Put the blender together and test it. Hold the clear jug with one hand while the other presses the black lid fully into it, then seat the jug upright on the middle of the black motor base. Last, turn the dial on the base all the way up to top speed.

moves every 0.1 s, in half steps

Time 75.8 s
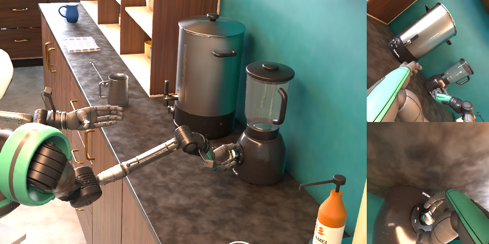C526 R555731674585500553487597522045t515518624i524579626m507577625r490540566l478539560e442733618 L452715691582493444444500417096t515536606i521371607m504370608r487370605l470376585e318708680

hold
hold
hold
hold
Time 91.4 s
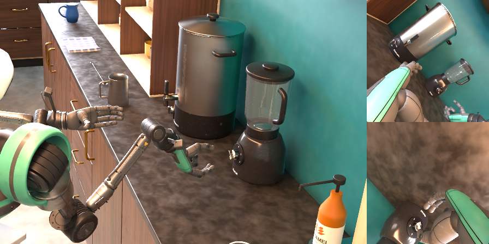C526 R534722651584510553500598482044t515518624i524576625m507577625r490540566l478539560e441748600 L452715692582493444444500417096t515536606i521371607m504370608r487370605l470376585e318708680

hold
hold
hold
hold
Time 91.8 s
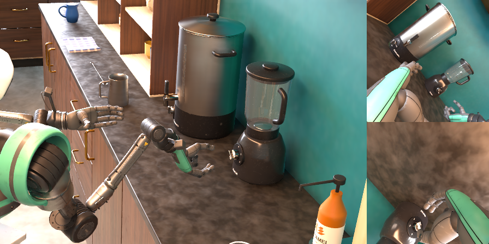C526 R534722651584510553500598482044t515518624i524576625m507577625r490540566l478539560e441748600 L452715692582493444444500417096t515536606i521371607m504370608r487370605l470376585e318708680

hold
hold
hold
hold
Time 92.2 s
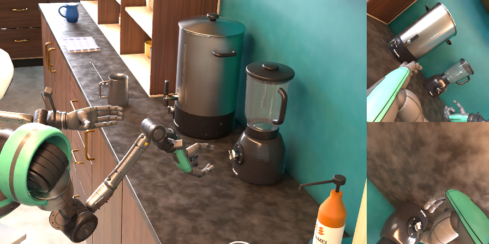C526 R534722651584510553500598482044t515518624i524576625m507577625r490540566l478539560e441748600 L452715692582493444444500417096t515536606i521371607m504370608r487370605l470376585e318708680

hold
hold
hold
hold
